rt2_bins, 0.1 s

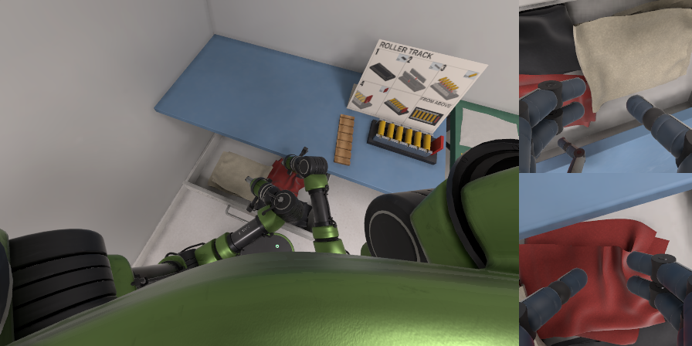R 436 -222 778, 19 -20 -96, -67 -74 3, 33, tips 0 -24 144, 12 26 145, -12 26 146. L 344 -42 872, 38 7 -92, 65 69 33, 35, tips 0 27 145, 12 -25 147, -12 -26 147. Base. Head -9 66. Camera 91 -10 1584, 40 -6 -91, -15 -99 0

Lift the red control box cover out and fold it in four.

0 128 128 125 128 128 128 187 128 126 129 128 128 128 128 129 128 128 128 128 128 128 128 184 128 128 128 128 128 128 128 128 128 128 128 128 128 128
